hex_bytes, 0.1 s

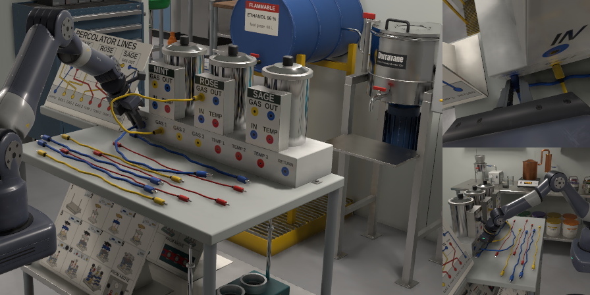R -244 656 2154, 36 85 38, 73 -1 -69, 16. Base. Camera 703, 1 32 95, 100 -2 0

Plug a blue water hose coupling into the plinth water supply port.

800800800800800800B89800800800
